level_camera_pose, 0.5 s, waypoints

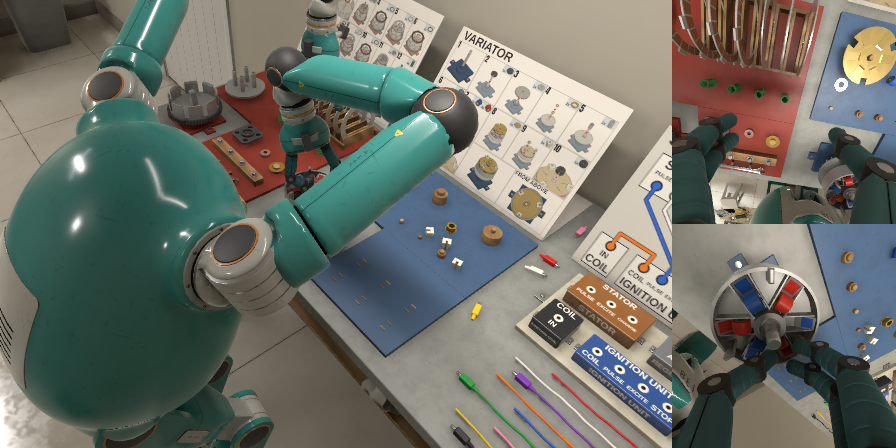R -8 670 761, 25 95 -18, 96 -20 21, 12, tips 0 -16 145, 12 17 147, -12 9 145. L -13 619 1014, -1 100 0, 73 1 -68, 97, tips 0 57 146, 12 -57 147, -12 -57 147. Base. Camera 1644, 3 71 70, 100 -4 0
R498668440525595482596480521012t500500500i500500500m500500500 L497655503499600500573501432097t500500500i500500500m500500500 B500500500

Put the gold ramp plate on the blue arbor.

R513654431516598488597486518020t500496500i500501499m500508501 L529662497500600500574500433110t500507499i500494500m500494499
